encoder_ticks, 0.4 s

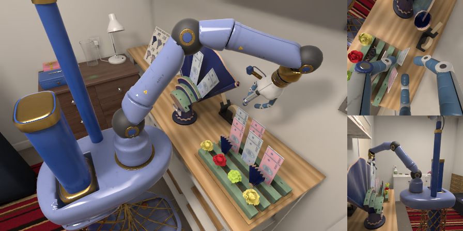R joints 5 32 -34 77 41 96 -42, 540 -115 305, -1 50 -87, 100 0 -1, 39, tips 0 -28 146, 24 14 146, -24 14 147. Torso joints 594. Base. Camera -1 -509 754, 34 68 -65, 88 -47 -2
2111,2416,1657,2919,2513,3138,1575,39,0,-28,146,24,14,146,-24,14,147,594,0,0,2048

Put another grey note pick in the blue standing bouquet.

2111,2460,1681,2935,2536,3082,1558,40,0,-27,146,24,14,146,-24,14,146,594,0,0,2048
